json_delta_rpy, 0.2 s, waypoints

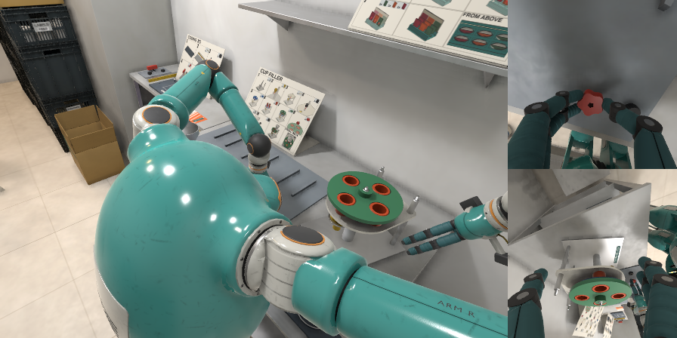R 396 -341 252, 13 41 -90, -95 32 1, 126, tips 0 -75 146, 12 74 147, -12 74 147. L 292 149 44, 0 0 -100, 31 -95 0, 27, tips 0 21 145, 12 -21 146, -12 -24 147. Base. Camera -195 -372 748, 53 58 -62, 76 -65 4

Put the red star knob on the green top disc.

{"right": {"position": {"x": -0.3, "y": 0.0, "z": 0.2}, "thumb": {"thumb_x": 0.0, "thumb_y": 0.1, "thumb_z": 0.0}, "index": {"index_x": 0.0, "index_y": -0.8, "index_z": -0.1}, "middle": {"middle_x": 0.0, "middle_y": -0.1, "middle_z": 0.1}}, "left": {"position": {"x": 3.4, "y": -6.1, "z": 44.5}, "rotation": {"roll": 0.0, "pitch": 0.0, "yaw": 1.2}, "grip": 0.09, "thumb": {"thumb_x": 0.0, "thumb_y": -24.3, "thumb_z": -10.2}, "index": {"index_x": 0.0, "index_y": 17.8, "index_z": -6.8}, "middle": {"middle_x": 0.0, "middle_y": 22.1, "middle_z": -8.0}}, "base": {"forward": -0.1, "left": -0.2, "turn_left": 0.0}}
